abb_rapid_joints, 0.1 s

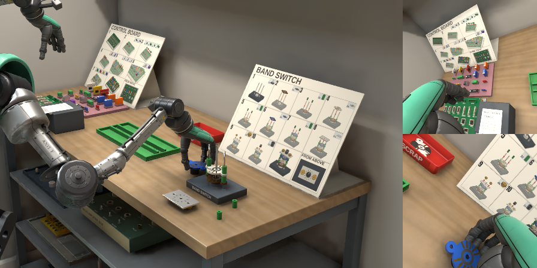R joints -16 44 52 109 46 -79 12, 366 -608 872, 0 1 -100, 85 -53 0, 45, tips 15 17 124, 22 77 126, 4 77 126, -13 70 122, -28 72 109. L joints 121 13 -81 90 -105 95 -105, 506 -67 1127, 0 0 -100, -100 0 0, 96, tips 15 12 123, 21 -106 124, 4 -106 125, -13 -107 122, -28 -104 102. Torso joints 212. Base. Camera -1091 -1107 1525, 89 30 -34, 32 -95 1
T_ROB_R: MoveAbsJ [-15.7,43.7,51.5,109.0,45.8,-78.9,11.6], vmax, fine, tool0;
T_ROB_R: g_MoveTo 45.1;
T_ROB_R: Set_thumb [15.4,16.9,124.4];
T_ROB_R: Set_index [21.6,77.0,125.6];
T_ROB_R: Set_middle [4.0,77.0,125.6];
T_ROB_R: Set_ring [-12.6,70.3,121.8];
T_ROB_R: Set_little [-27.9,72.5,109.4];
T_ROB_L: MoveAbsJ [120.8,12.8,-81.0,89.9,-105.3,95.3,-104.8], vmax, fine, tool0;
T_ROB_L: g_MoveTo 96.0;
T_ROB_L: Set_thumb [15.1,12.0,123.1];
T_ROB_L: Set_index [21.1,-105.7,124.2];
T_ROB_L: Set_middle [4.0,-106.2,125.3];
T_ROB_L: Set_ring [-12.5,-106.9,121.5];
T_ROB_L: Set_little [-28.2,-104.4,102.2];
Set_torso [211.9];
Set_base [0.0,0.0,0.0];

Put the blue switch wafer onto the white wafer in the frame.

T_ROB_R: MoveAbsJ [-15.6,44.1,51.9,109.2,46.1,-79.6,11.7], vmax, fine, tool0;
T_ROB_R: g_MoveTo 30.2;
T_ROB_R: Set_thumb [16.1,28.3,122.6];
T_ROB_R: Set_index [21.2,69.3,124.6];
T_ROB_R: Set_middle [4.2,72.0,124.5];
T_ROB_R: Set_ring [-12.6,69.9,121.8];
T_ROB_R: Set_little [-27.8,72.0,109.4];
Set_base [-0.1,0.0,0.0];
